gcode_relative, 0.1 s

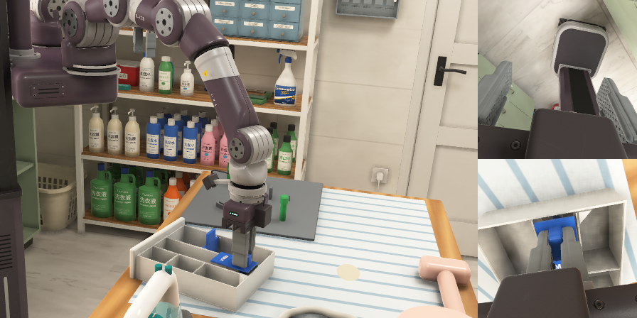R 202 -673 72, 0 -1 -100, -84 -54 0, 13. L 347 223 322, 0 0 -100, 0 -100 0, 94. Base. Camera -325 -1513 601, 49 81 -32, 87 -50 6

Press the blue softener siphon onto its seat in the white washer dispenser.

T1 G91 G1 X-0.1 Y-0.3 Z-3.4 A0.0 B0.0 C0.0 S8.4
